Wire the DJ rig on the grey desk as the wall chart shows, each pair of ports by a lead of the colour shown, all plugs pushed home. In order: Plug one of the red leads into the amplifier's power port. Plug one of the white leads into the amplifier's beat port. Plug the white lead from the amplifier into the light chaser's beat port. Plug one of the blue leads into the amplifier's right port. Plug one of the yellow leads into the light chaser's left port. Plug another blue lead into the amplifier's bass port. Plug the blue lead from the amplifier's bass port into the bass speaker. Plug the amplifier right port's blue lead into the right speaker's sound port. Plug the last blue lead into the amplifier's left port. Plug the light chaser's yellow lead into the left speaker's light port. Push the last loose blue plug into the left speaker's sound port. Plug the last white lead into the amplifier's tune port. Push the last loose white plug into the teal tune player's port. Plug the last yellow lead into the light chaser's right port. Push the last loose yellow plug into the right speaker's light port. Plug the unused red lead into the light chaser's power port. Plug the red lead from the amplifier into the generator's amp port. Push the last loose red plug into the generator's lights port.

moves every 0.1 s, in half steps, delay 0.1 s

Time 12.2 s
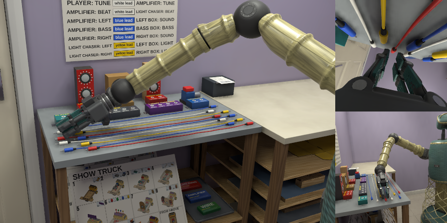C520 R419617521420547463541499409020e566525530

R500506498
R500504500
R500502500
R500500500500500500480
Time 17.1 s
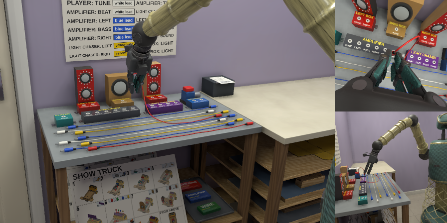C520 R472595573481590540591502541011e562486480

R499512516502500500500
hold
hold
R500498498
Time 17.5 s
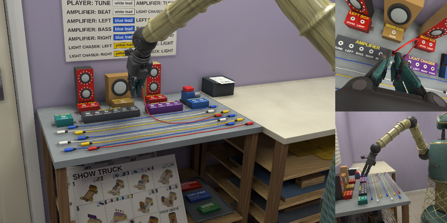C520 R472598578481589542591500542011e560488482

R500500500
R500502500
R502518500
R500536498
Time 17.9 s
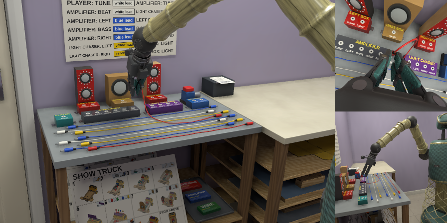C520 R472598578481589542591500542011e560488482

R500546498
R500546498502500502500
R500536498
R500524498
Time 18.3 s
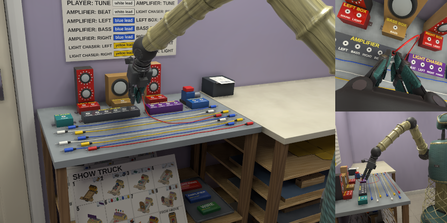C520 R472607578480588542591500542011e557492482

R500516498
R500512498
R500508500
R500508498
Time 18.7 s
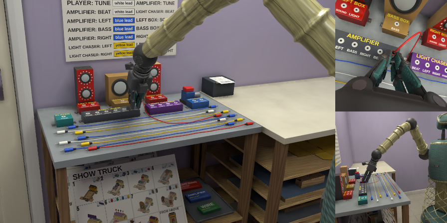C520 R472611578480588543591500542011e555494482

R500508498
hold
R500506500
hold
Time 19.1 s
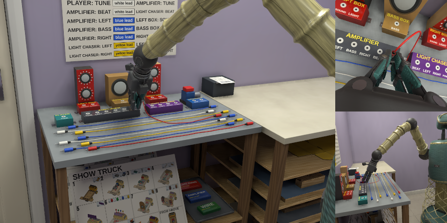C520 R472612578480588544591500542011e555494482

hold
R500510498
R500514498
R500520498
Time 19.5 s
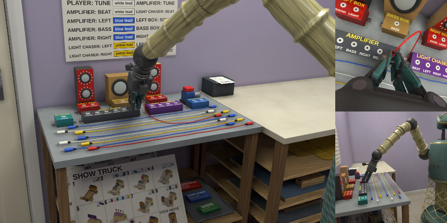C520 R472612578480588544591500542011e555494482

R500526500
hold
hold
R500506498
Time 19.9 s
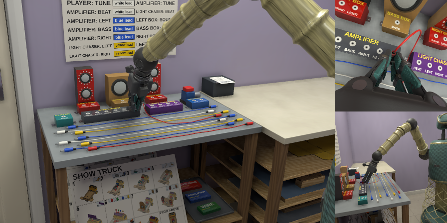C520 R472614578479587544591500542011e554495482

R500498498
R500496500
hold
hold
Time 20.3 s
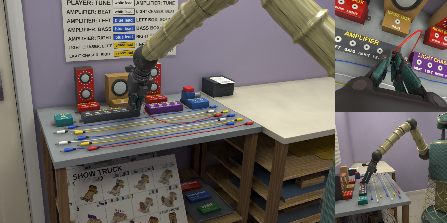C520 R472614578480588543591500542011e554495483

R500496500500500500500
R500496500500500500513
hold
hold
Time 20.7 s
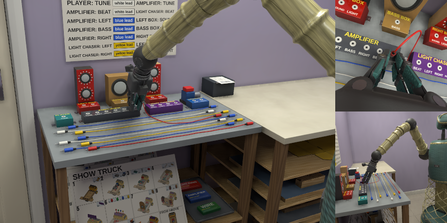C520 R472613578480588542591500542024e555495483

hold
R502498498
R506480489
R509460480498502500500
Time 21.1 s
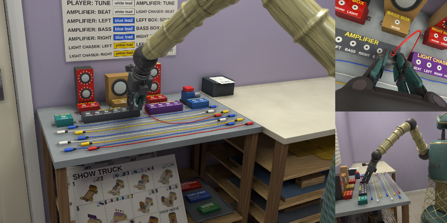C520 R472613578480588542591500542024e555494483

R511442472492506503500
R511432470485512505500
R509434470475518508500
R505440473471520511500
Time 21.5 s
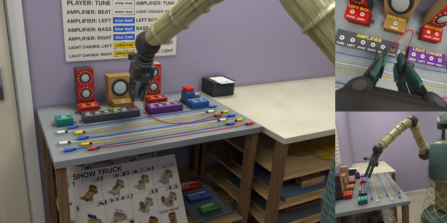C520 R474600571480591537593506536024e561487480

R501442473469522511500
R495446472469522509510
R481452471469522511500
R464462470469522511500
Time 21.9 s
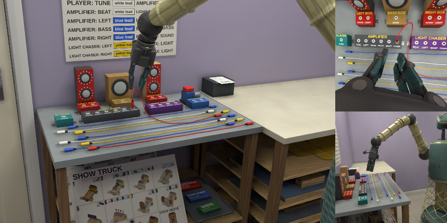C520 R474587565477595520596519518033e571481485

R456476471468522512500
R451486472468522512500
R449492472469522511500
R449496472469522511500
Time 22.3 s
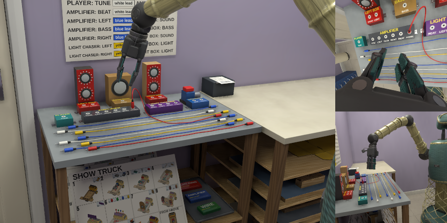C520 R464582559471596502596529495034e572483490

R449500472469522511500
R449502472470522513500
R449502472470522513500
R450502470469522511500
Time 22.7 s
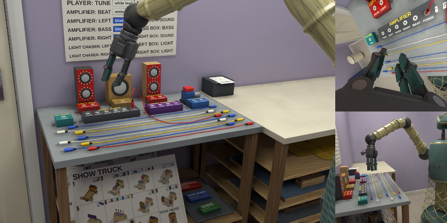C520 R453582553463592486590533473034e569488496

R451502472469522511500
R449504474470522513500
R451504476470524513500
R453508476470524513500
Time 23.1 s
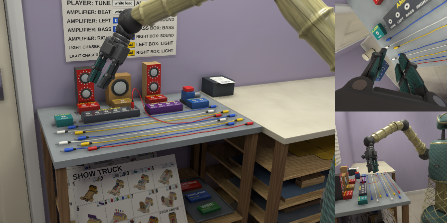C520 R442582547452584474581531451034e567493502

R455514475470522513500
R460524479470522513500
R465536486469522511500
R469542487469522511500
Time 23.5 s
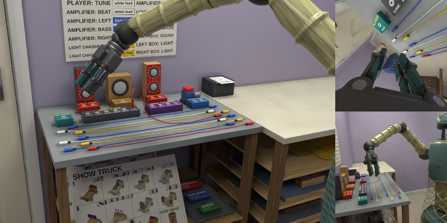C520 R433586542441572465569524432034e566499508

R472546489470524513500
R474548488472524513500
R478550490471522511500
R478552488471522511500
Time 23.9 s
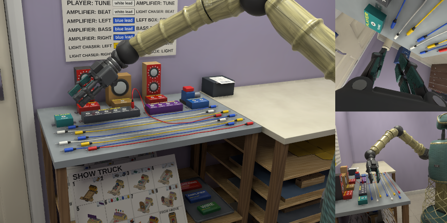C520 R427596539429559462555512417034e566507517

R478554490475520510500
R478552490479516510500
R482546489
R486536492496504503500
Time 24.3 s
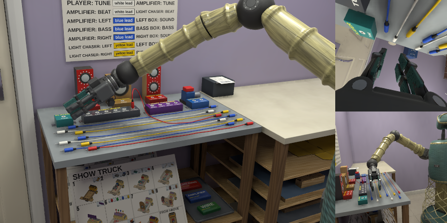C520 R422607536421548462543500410034e567518527

R493518493
R499508496500500500500
hold
R500500498
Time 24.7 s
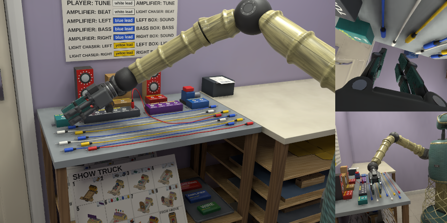C520 R420610536420547462542500409034e566522529

R497502496500500500486
R487512494
R479522494
R474528492
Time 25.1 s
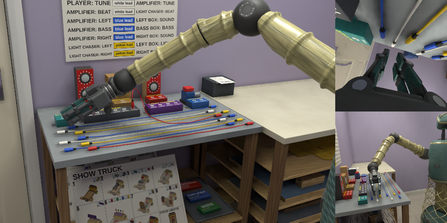C520 R419612535420547462543500410020e565523528

R481526495
R489518498
R498516498
R500512498
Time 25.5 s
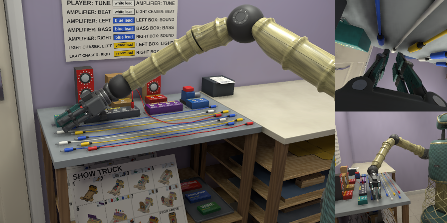C520 R415617534420547462543499410020e561529527

R500508498
R500506498
R500506498
hold
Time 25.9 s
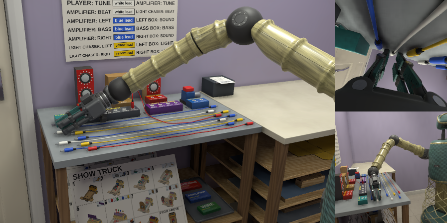C520 R415619534420547462542500409020e560530528

R500502500500500500490
R500502500500500500490
R500502500500500500490
R500500500500500500488
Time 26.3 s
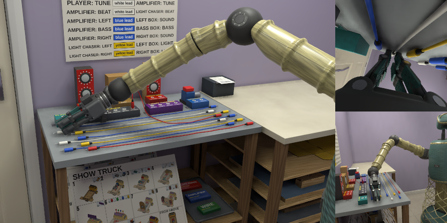C520 R415619534420547462542500409011e560530528

R502500502
hold
hold
hold
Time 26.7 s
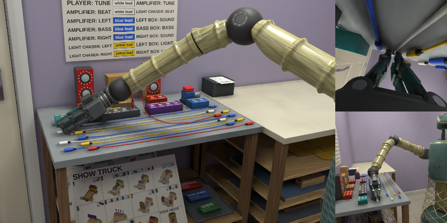C520 R415619534420547462542500409011e561530528

R504484501
R509464505502498498500
R515444507511492496500
R515436505521486492500
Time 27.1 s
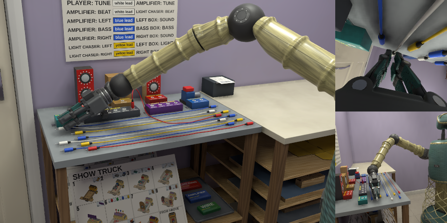C520 R417614535421548462544500410011e562527528

R513436506525480490500
R514440510528478487500
R519444515531478489500
R519444515531478489500
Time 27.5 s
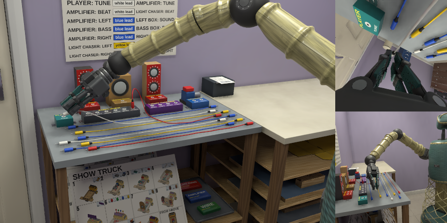C520 R420601537430561462557514419011e560515518

R518442513529478489500
R516446509530478487500
R516446509530478487500
R518448511531478489500
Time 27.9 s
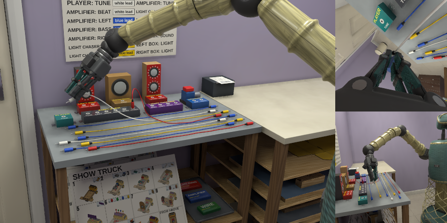C520 R424590540442574466571525434011e559507508

R525456516529478489500
R532466521529478489500
R537480526530478487500
R541490525530478487500
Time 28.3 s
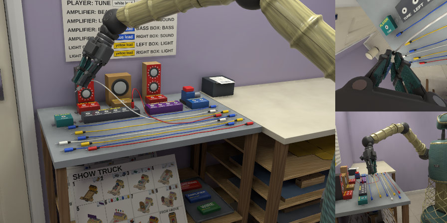C520 R430581544453584474582531452011e558502501

R543496527530478487500
R543498527531478489500
R543500527531478489500
R544500529530478487500
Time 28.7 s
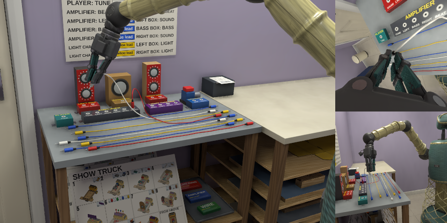C520 R440580550463592487591533474011e559497496

R546500529528478487500
R546500529528478487500
R546500529531478489500
R545502527531478489500
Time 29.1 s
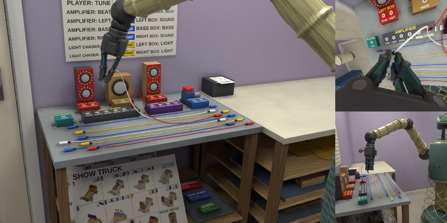C520 R450580557472596502596528496011e561492491

R545502527530478487500
R543504527530478487500
R542508529531478489500
R540516532531478489500
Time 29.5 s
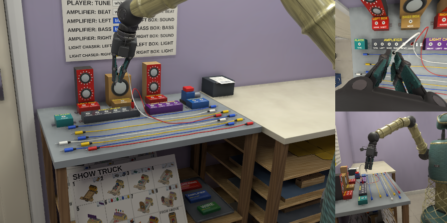C520 R459581563478596519597519518011e563487485

R527532528529478489500
R510546525529480489500
R502556524527482489500
R500556522523484490500
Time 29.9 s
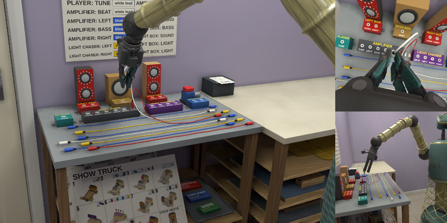C520 R464589569481591536593505536011e561486479

R500548522515490495500
R497538517
R497522507
hold
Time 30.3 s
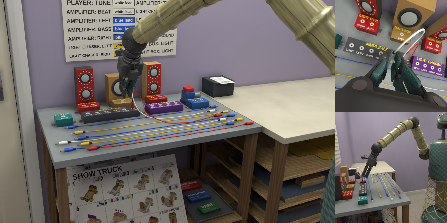C520 R464599574481588543591499542011e555492478

hold
hold
hold
hold
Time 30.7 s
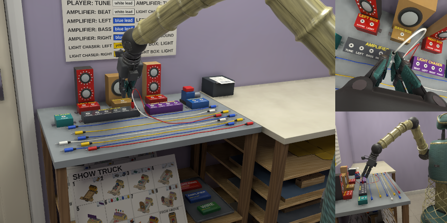C520 R464599574481588543591499542011e555492478

R500500500
R500500502
hold
hold
R502498500
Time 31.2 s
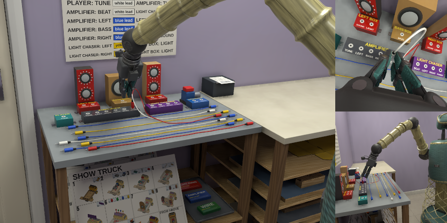C520 R464599574481588543591499542011e555492478

hold
R500508498
R500524498500498498500
R502536502
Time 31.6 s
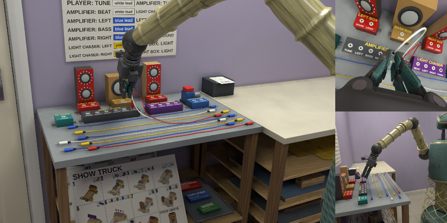C520 R464600574481588543591499542011e555492478

R500538502502500498500
R500532500
R500522498
R502516500
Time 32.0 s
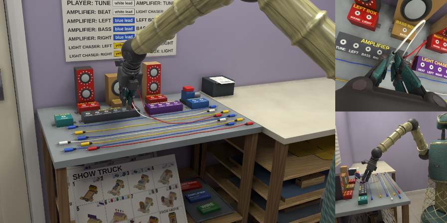C520 R464608574482588543591497542011e552496479

R500512498
R498510498
R498510498
R500508500
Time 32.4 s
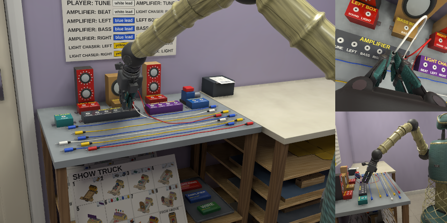C520 R464610574482588543591497542011e551497479

hold
hold
hold
R500510500
R500518500
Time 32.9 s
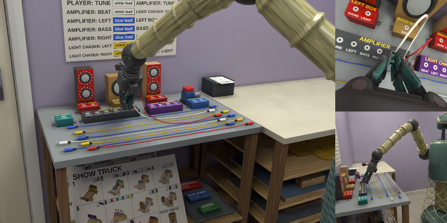C520 R464611574482588544591498542011e550498479

R502526500
R502526500
R502524500
R500518502
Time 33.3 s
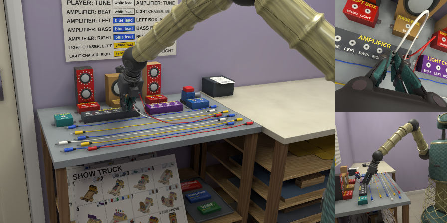C520 R464614574481588545591498542011e549499479

R500506500
R500498500
R502496500
R500496500
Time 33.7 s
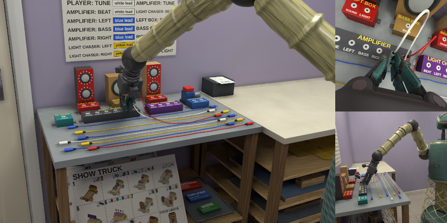C520 R464614574482588543591498542011e549499479

hold
R502496500
R502496500500500500513
hold
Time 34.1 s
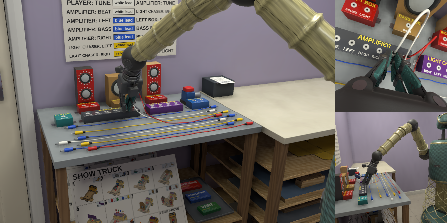C520 R464613574482589543591498542011e550499480

hold
hold
R497498496
R502480489
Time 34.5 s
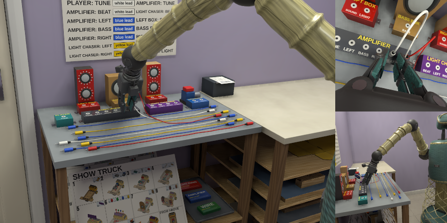C520 R464613574482589543591498542024e550498480

R509458480
R513436469497494492500
R516428465493488485500
R517428471492484477500
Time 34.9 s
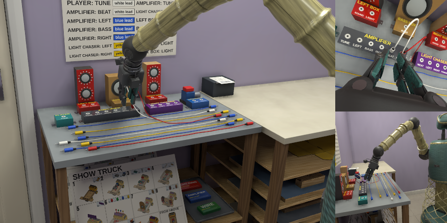C520 R466603569484590541589495545024e553493476

R520434476489480471510
R528438483489478469500
R537444494489478469500
R550458508488478468500
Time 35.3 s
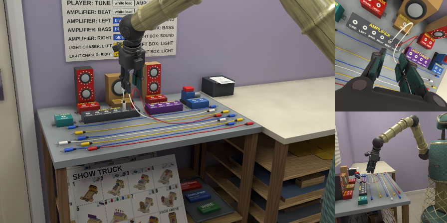C520 R471589564497594533579482559034e560487477

R560472518486478468500
R565486525486478468500
R566494527489478469500
R564498528489478469500
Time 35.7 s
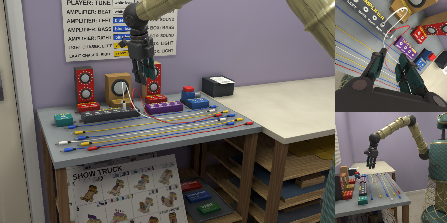C520 R484583569514596526562471573034e566485484

R563498526488478468500
R564500528488480468500
R564500528489480469500
R564500528489478469500
